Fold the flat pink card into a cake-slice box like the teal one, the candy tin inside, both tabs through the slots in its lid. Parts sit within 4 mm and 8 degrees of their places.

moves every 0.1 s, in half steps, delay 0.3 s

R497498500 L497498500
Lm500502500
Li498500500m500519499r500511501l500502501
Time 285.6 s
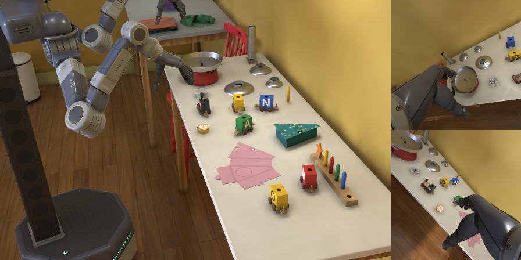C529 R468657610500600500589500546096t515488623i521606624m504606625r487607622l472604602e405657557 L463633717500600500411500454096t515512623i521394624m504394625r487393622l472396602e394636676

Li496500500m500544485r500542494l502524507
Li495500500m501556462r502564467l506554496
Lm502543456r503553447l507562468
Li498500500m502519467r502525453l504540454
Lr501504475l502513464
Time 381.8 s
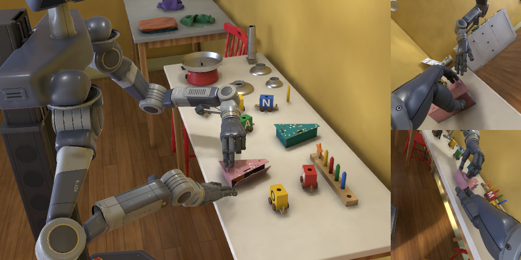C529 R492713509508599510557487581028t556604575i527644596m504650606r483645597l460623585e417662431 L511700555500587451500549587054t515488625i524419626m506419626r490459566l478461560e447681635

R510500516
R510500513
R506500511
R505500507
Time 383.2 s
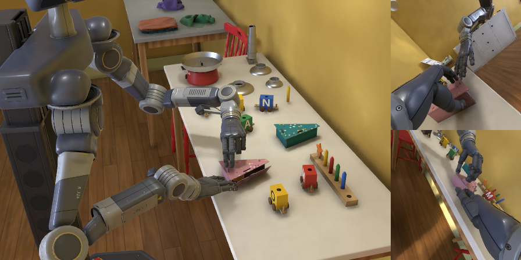C529 R493713518511599513564483575028t556604575i527644596m504650606r483645597l460623585e416671437 L511700555499587451500549587054t515488625i524419625m506419626r490459566l478461560e447681635

R499488502
R499488502m500504495
R499490502 Li500502501
R499490502
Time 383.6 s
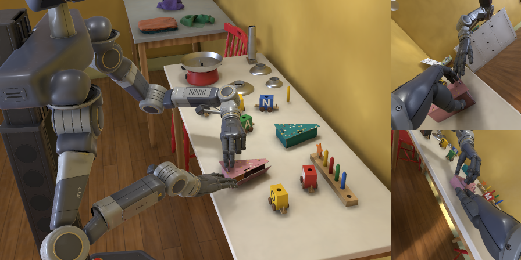C529 R493711518511599513564483575028t556604575i527644596m504650606r483645597l460623585e417671437 L511700555499587451500549587054t515488625i524419625m506419626r490459566l478461560e447681635

R499492502
R499494502m500504495
Rm500504494
Rm500504494
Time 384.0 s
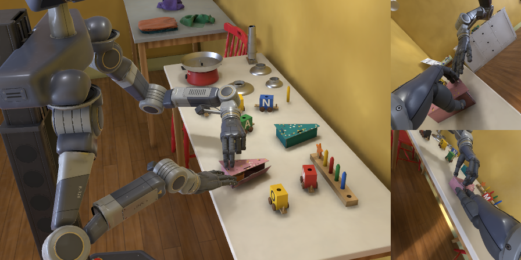C529 R493709519511599513564483575028t556604575i527644596m504651606r483645597l460623585e417671437 L511700555500587451500549587054t515488625i524418626m506419626r490459566l478461560e447681635

Rm500503494
Rm500504493
R497500497m500504493
R494500495m500503492
R491500489m500503492 Li500503499
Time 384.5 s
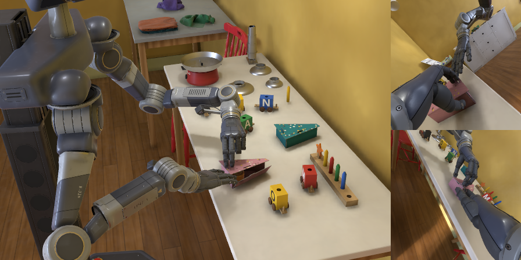C529 R493708519511599513564483575029t556604575i527644596m504651605r483645597l460623585e418671437 L511700555500587451500549587054t515488625i524419626m506419626r490459566l478461560e447681635

R487498484500498500500m500502494
R492498475499492502500
R505498467495486503500m500503498
R517498459490478505500m500499504
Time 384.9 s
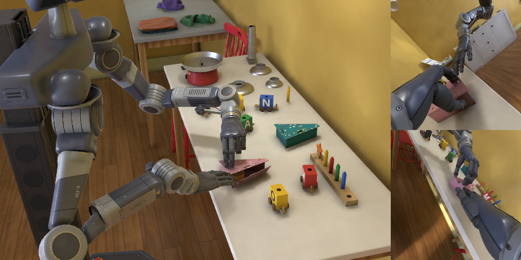C529 R491708516511599513563483576030t556604575i527644596m505654598r483645597l460623585e415669435 L511700555500587451500549587054t515488625i524419625m506419625r490459566l478461560e447681635

R525494456489470506500m500498505 L497500500i500501500
R532492457489468506500 L500496500503500500500m501499499
R535492462489468506500 L503494500
R539492470490466505500 L507494501503500500500
